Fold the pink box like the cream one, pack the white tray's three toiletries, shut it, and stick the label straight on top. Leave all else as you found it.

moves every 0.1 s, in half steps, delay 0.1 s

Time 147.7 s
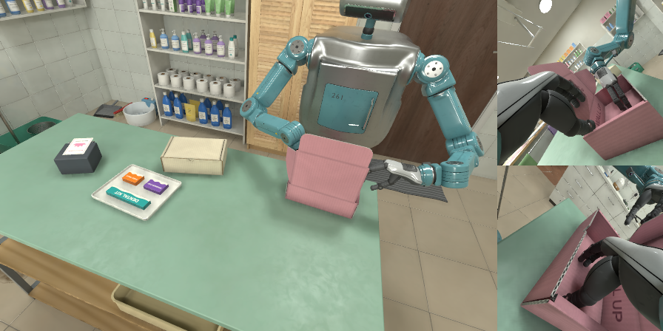C539 R568669432497600492591499458076t515501624i521592625m504592625e513632505 L606640405440579515577561482040t515480624i522425626m504426625e700628441

L537500425500522500500
L518500464500510500500m500501500
Ri499504500
hold
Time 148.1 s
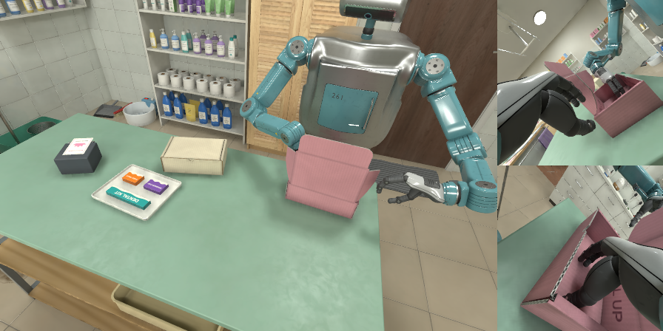C539 R568669432497600492591499458076t515501624i521592625m504592625e513632505 L614640392443578523573562471040t515480624i522426626m504425626e692623431

hold
R500514500 L516494525495498488500
R499508502i500502499 L535484565488496473500e588480531
R499498502i500501499 L541482582487494465500e600466535
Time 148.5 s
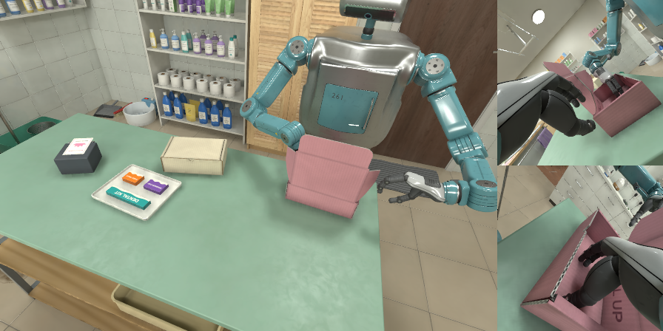C539 R568669432497600492591499458077t515501624i521594625m504592625e513632505 L615640394445581522575559470040t515480624i522426626m504426626e695623432

R500484500i501500500 L536486575490492469500e580460529
R499450497t500501500i501498500 L522490551491490475500
R500416500t501498500i500497501 L511494529493488480500
R500398500t501497500 L504498514495486484500
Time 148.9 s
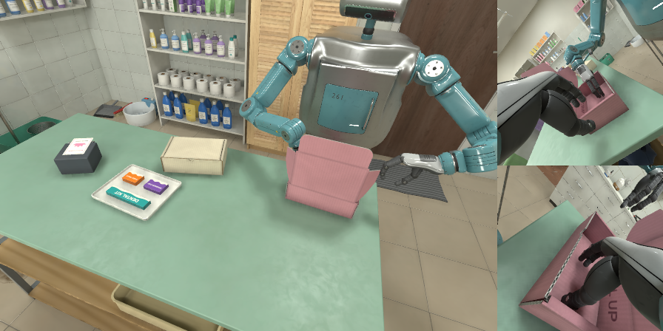C539 R568664432496600492591500458074t514504624i521594625m504592625e512630504 L623637408465593511588537471040t515480624i522426626m504426626e713615438

R500398500i500499500 L502500508496482486500
R494422503501504498500 L501502507498476487500
R483456509499510497500 L500502509499474486500
R467482518500520496500 L500502509500470488500
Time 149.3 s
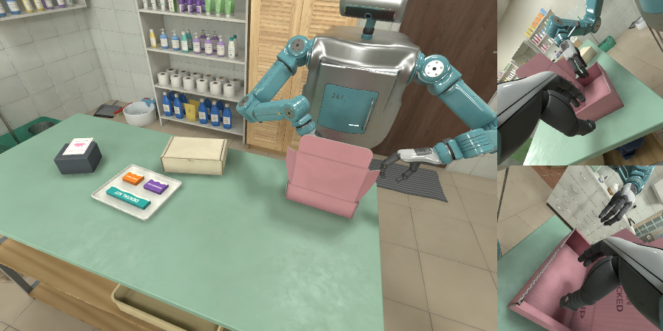C539 R568644433496600492590500457075t515502625i521592625m504592625e509624498 L624637411475597504595526483040t515480624i522426626m504426626e717611439

R450490527499532493500 L499504506499466490500
R431492537497546489500 L497504505500464491500
R415494546496556486500e460500613 L494504506501460494500
R401496555496564486500e462490634 L494508506501456494500
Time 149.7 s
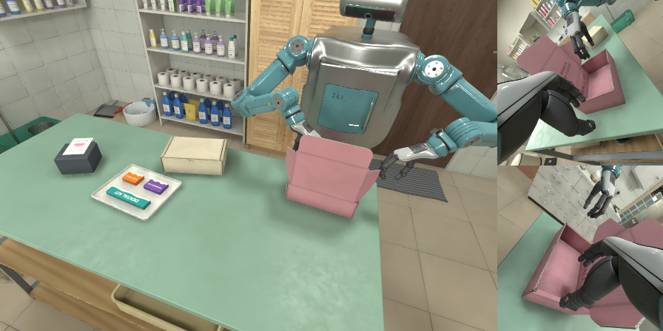C539 R557640438500600491577494437076t515502625i521592625m504592625e502623510 L624638412483598499598517507040t515480624i522426626m504426626e720608441

R391498561497572485500e465470650 L495510504503454495500
R416498547497556489500 L496506503501466498500
R463500521 L499504502500484500500
R493502501501506498500 L501502498
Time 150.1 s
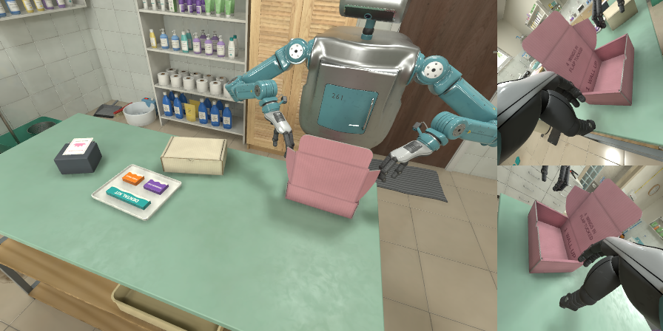C539 R537639450505599487540486409076t515502625i521592625m504592625e495619538 L623640413487599495592514536040t515480624i522426626m504426626e720610442

hold
hold
hold
L500500500
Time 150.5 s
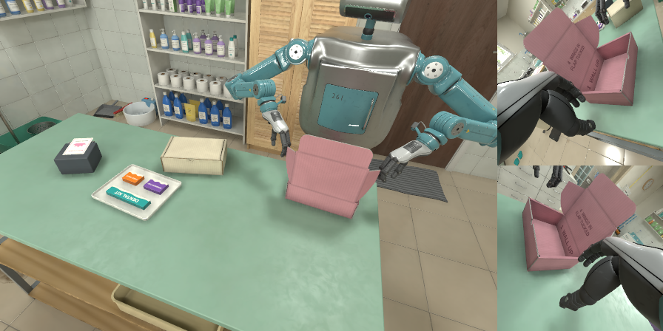C539 R536639450506599487537486408076t515502625i521592625m504592625e494618539 L624640413487599495592514537040t515480624i522426626m504426626e720611442

L499500502
hold
hold
L503500504500504500500
L509498517500522500500t500506500i500495500m500494500
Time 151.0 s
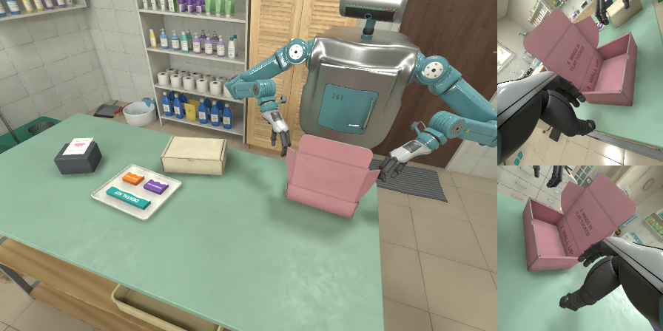C539 R536640450506599487537486408076t515502625i521592625m504592625e495618539 L623640413487599495592514537040t515480624i522426626m504426626e720611442

L516498534500542500500t500512500i500489500m500489500
L517496539500552500500t500516500i499484500m500485500
L519496540500554500500t500518500i499483500m500483500
L519496540500554500500t500517500i500486500m500483500
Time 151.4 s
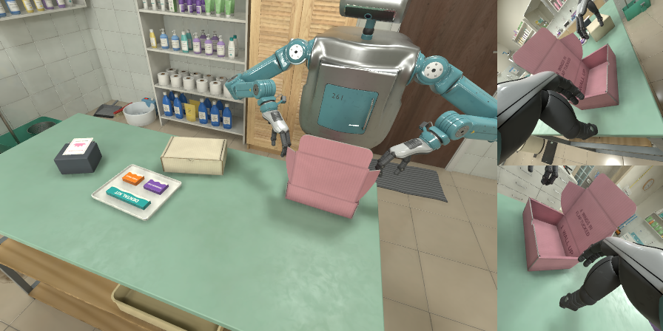C539 R536639450506599487537486408076t515502625i521592625m504592625e495618539 L626639419486599498598514512061t515491625i521415626m504415626e724605443

L518496537500552500500i500489499
L510498524500534500500
hold
hold
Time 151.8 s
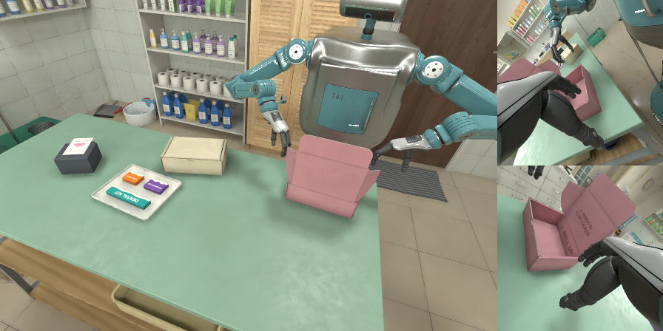C539 R536640450506599487537486408076t515502625i521592625m504592625e495618539 L629638427486599502597514478094t515508624i521399625m504399626e725603442

hold
B500498500
L500500500 B500493500
R499500502 B501487500
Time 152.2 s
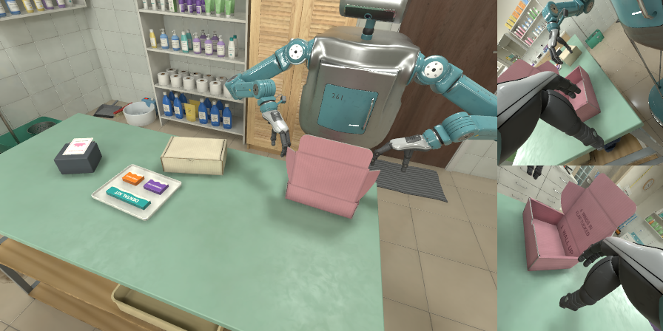C539 R536639450505599487537486408076t515502625i521592625m504592625e494618539 L629638427486599503596514478094t515508624i521398625m504398626e724603442

B502479500
B503472501
B503465501
B503460501
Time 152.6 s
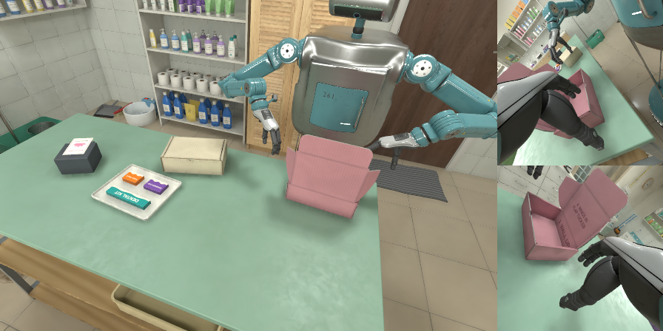C539 R526639453505599487537486408076t515502625i521592625m504592625e486618542 L619638430486599503597514478094t515508624i521398625m504398626e716603445

B504454501
B505449501
B505444501
B505440501
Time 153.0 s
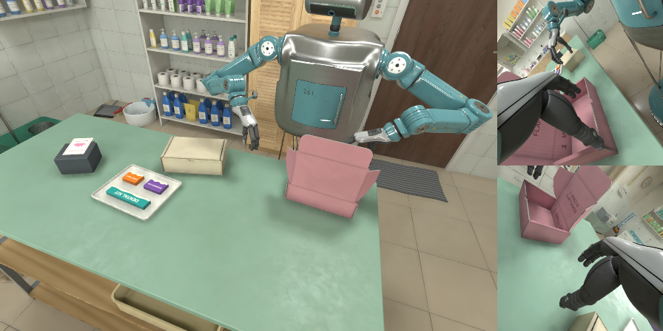C539 R505639459506599487538486408076t515502625i521592625m504592625e467618548 L599638437486599503597514478094t515508624i521398625m504398626e697603452

B506437501
B506434501
B506432502
B506431502
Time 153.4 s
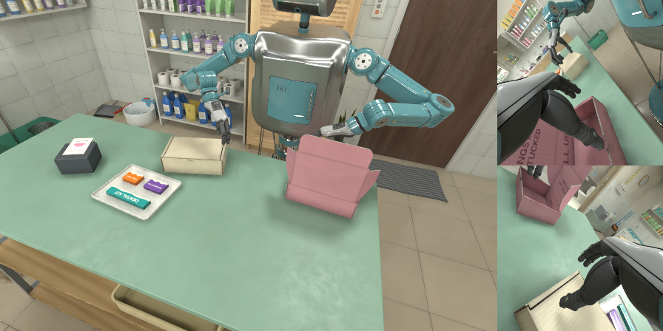C539 R478640468506599487538486409076t515502625i521592625m504592625e439618556 L572638445486599503597514479094t515508624i521398625m504398626e670603460

B506431501
B506431501
B507431501
B506433502
